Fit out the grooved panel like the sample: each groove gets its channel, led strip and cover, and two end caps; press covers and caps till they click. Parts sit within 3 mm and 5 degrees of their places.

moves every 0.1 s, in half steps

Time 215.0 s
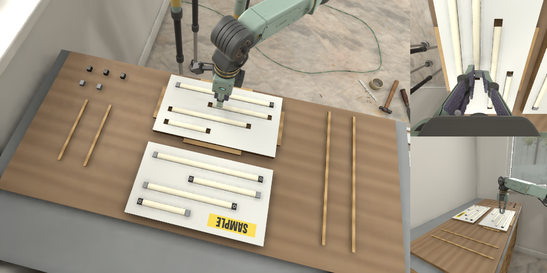C568 R517661344499600500478500403016e576613409

R615500477
R611500479e515496544
R611502479e509480541
R603504480e506486531
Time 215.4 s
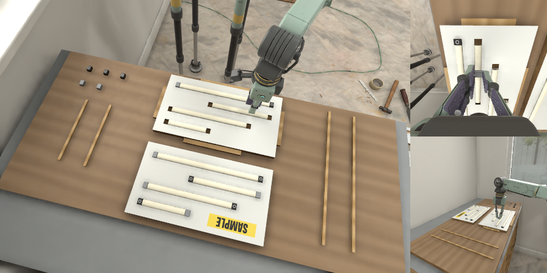C568 R540661339500600500478500403016e579614419

R588510484
R570516488
R539520492
R519520496
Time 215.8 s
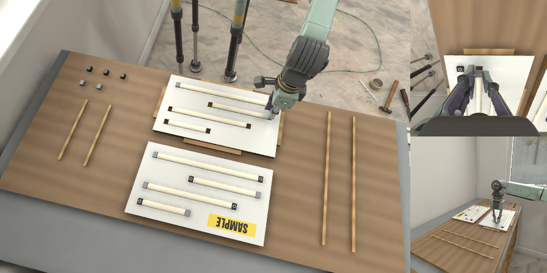C568 R553665337500600500478500403016e581615422

R504512498
hold
hold
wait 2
R498508498
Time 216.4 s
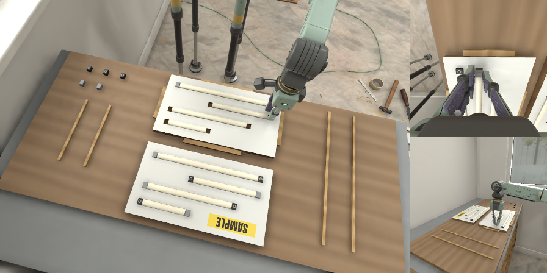C568 R553666337500600500478500403016e581616423

R498514498
R500516500
R500512500
R500510500
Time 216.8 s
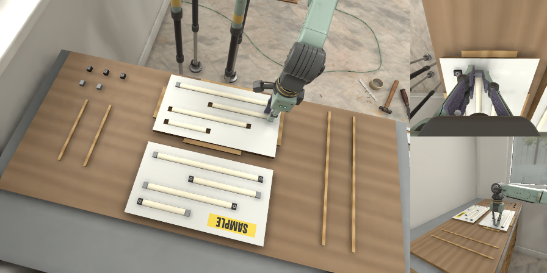C568 R553669337500600500478500403016e581617422

R500508500
R500506500
R500504500
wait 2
R500502500500500500510
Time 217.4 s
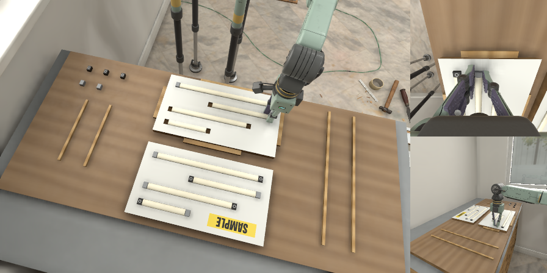C568 R553670337500600500478500403016e581618422

R500502500500500500505
hold
hold
R500496500
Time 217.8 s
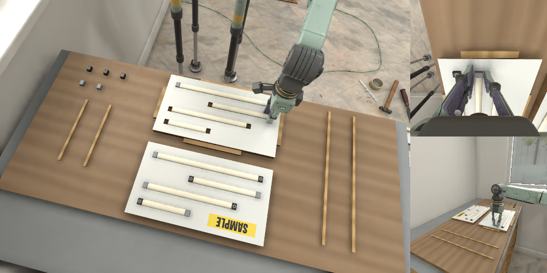C568 R553670337500600500478500403021e581618422

R500490500
R500486500
R500488502
R500494500
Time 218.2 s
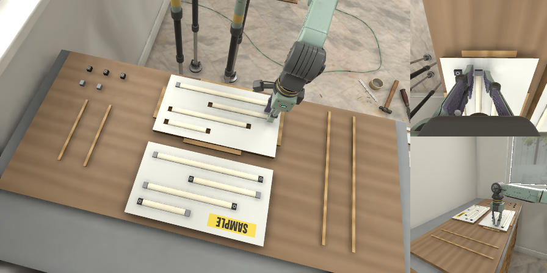C568 R553668337500600500478500403021e581617423

R500498500
hold
hold
R500500500500500500479
hold
